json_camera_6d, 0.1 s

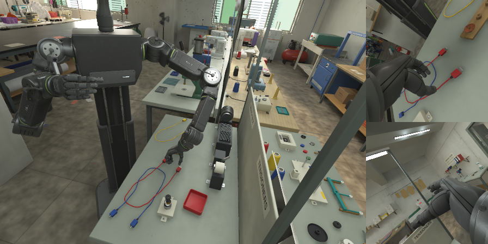R -235 -111 511, 97 -7 22, 23 24 -94, 81, tips 13 -10 103, 18 89 104, 3 90 105, -11 90 102, -24 88 86. L -39 203 961, -3 93 37, 89 19 -42, 32, tips 13 -17 105, 18 -61 105, 3 -62 106, -10 -62 102, -23 -64 92. Base. Camera 798, 8 -83 -54
{"right": {"position": [-0.235, -0.111, 0.511], "rotation": [-0.011, -0.968, -0.253, 0.227, 0.244, -0.943], "gripper": 0.081, "thumb": [0.013, -0.010, 0.103], "index": [0.018, 0.089, 0.104], "middle": [0.003, 0.090, 0.105], "ring": [-0.011, 0.090, 0.102], "little": [-0.024, 0.088, 0.086]}, "left": {"position": [-0.039, 0.203, 0.961], "rotation": [0.459, -0.317, 0.830, 0.888, 0.194, -0.417], "gripper": 0.032, "thumb": [0.013, -0.017, 0.105], "index": [0.018, -0.061, 0.105], "middle": [0.003, -0.062, 0.106], "ring": [-0.010, -0.062, 0.102], "little": [-0.023, -0.064, 0.092]}, "base": [0.000, 0.000, 0.000]}

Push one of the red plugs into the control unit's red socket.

{"right": {"position": [-0.235, -0.111, 0.511], "rotation": [-0.012, -0.968, -0.252, 0.227, 0.243, -0.943], "gripper": 0.081, "thumb": [0.013, -0.010, 0.103], "index": [0.018, 0.089, 0.104], "middle": [0.003, 0.090, 0.105], "ring": [-0.011, 0.090, 0.102], "little": [-0.024, 0.088, 0.086]}, "left": {"position": [-0.042, 0.215, 0.985], "rotation": [0.479, -0.461, 0.747, 0.876, 0.190, -0.444], "gripper": 0.032, "thumb": [0.013, -0.016, 0.104], "index": [0.018, -0.061, 0.105], "middle": [0.003, -0.062, 0.105], "ring": [-0.010, -0.062, 0.102], "little": [-0.023, -0.064, 0.092]}, "base": [0.000, 0.000, 0.000]}
